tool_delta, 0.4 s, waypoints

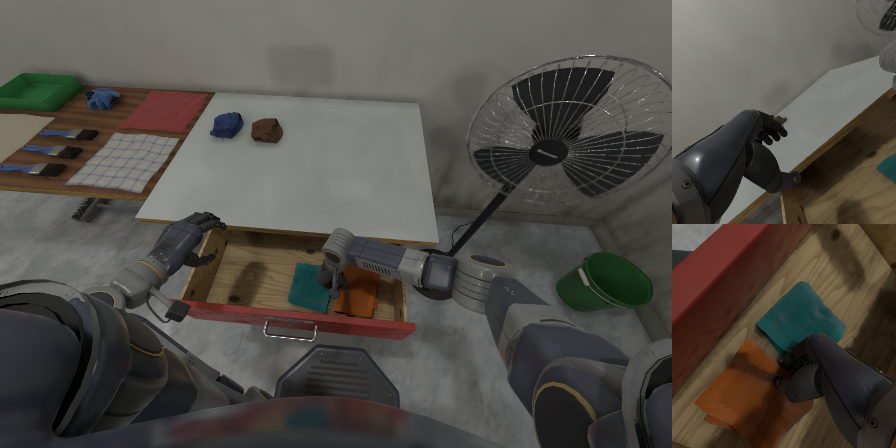R 21 767 264, 53 85 -5, -84 53 7, 5, tips 17 39 123, 21 59 126, 4 58 126, -13 52 122, -28 53 110. L -279 506 279, 17 85 50, -27 53 -81, 59, tips 14 -10 124, 21 -84 126, 4 -84 125, -12 -84 122, -27 -87 109. Base. Head 5 57. Camera 1432, 0 84 54, 100 0 0

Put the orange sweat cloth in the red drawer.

R500505504496499500495t501522490i499484494m501491496r500500500l500500500 L500500500500500500501t500500500i500500500m500500500r500500500l500500500
